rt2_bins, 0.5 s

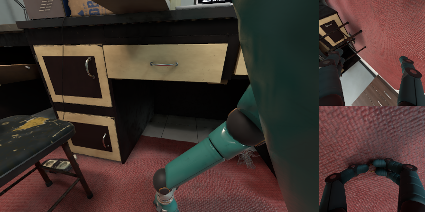R 385 -239 9, -1 -9 -100, -95 -30 3, 10, tips 0 -15 129, 12 10 129, -12 14 131. L 95 322 213, 82 -8 -57, -42 60 -68, 126, tips 0 75 145, 12 -74 147, -12 -74 147. Base. Head -34 23. Camera 170 -52 620, 76 -52 -39, -57 -82 0

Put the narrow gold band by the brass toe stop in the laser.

0 128 128 140 128 128 128 255 128 128 128 128 127 128 128 127 128 128 128 128 128 128 128 0 128 128 128 128 128 128 128 128 128 128 128 128 128 128
